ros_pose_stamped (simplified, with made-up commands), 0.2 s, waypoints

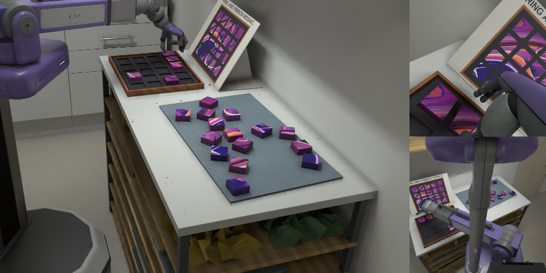R 423 589 73, 0 0 -100, 82 57 0, 61, tips 15 10 122, 24 85 123, 6 85 123, -9 31 78, -18 32 69. Base. Camera 917 -1380 827, -15 85 -50, 98 20 5
pose: {position: {x: 0.4227, y: 0.5891, z: 0.0734}, orientation: {x: 0.462, y: 0.887, z: 0.001, w: 0.001}}
gripper: {position: 0.0606}
thumb: {thumb_x: 0.0150, thumb_y: 0.0095, thumb_z: 0.1222}
index: {index_x: 0.0240, index_y: 0.0855, index_z: 0.1234}
middle: {middle_x: 0.0060, middle_y: 0.0848, middle_z: 0.1231}
ring: {ring_x: -0.0089, ring_y: 0.0314, ring_z: 0.0782}
little: {little_x: -0.0178, little_y: 0.0319, little_z: 0.0695}
base: {forward: 0.0000, left: 0.0000, turn_left: 0.000}

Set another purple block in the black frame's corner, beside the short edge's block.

pose: {position: {x: 0.4587, y: 0.5312, z: 0.0765}, orientation: {x: 0.423, y: 0.906, z: 0.001, w: 0.001}}
gripper: {position: 0.0605}
thumb: {thumb_x: 0.0151, thumb_y: 0.0093, thumb_z: 0.1223}
index: {index_x: 0.0240, index_y: 0.0856, index_z: 0.1233}
middle: {middle_x: 0.0060, middle_y: 0.0850, middle_z: 0.1231}
ring: {ring_x: -0.0091, ring_y: 0.0315, ring_z: 0.0778}
little: {little_x: -0.0173, little_y: 0.0323, little_z: 0.0698}
base: {forward: 0.0000, left: 0.0002, turn_left: 0.000}
